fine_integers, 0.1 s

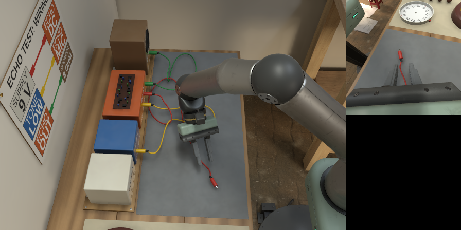R 450 -81 52, -24 65 -72, 93 36 1, 26. Camera 490 458 1013, 5 -59 -81, -100 -6 -3
44996,-8074,5165,-13905,-20295,-5669,2608

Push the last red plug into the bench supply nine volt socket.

44179,-6622,4468,-12699,-20921,-5067,2608
